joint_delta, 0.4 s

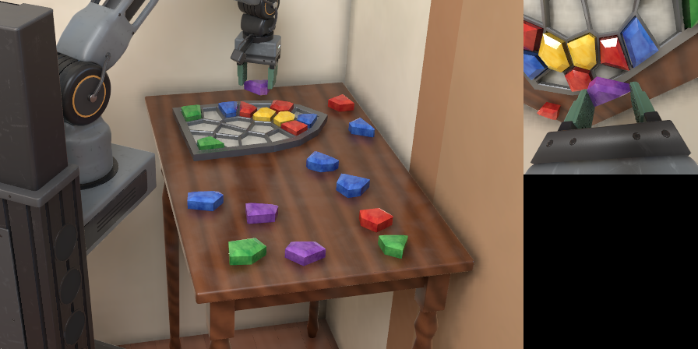R joints 16 46 80 0 53 156, 582 -153 859, 1 -1 -100, -13 99 -1, 58. Torso joints 460. Base. Camera -1126 -833 1680, 81 31 -50, 38 -93 3

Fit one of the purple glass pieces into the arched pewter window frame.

R500519501500479500492 B500500500
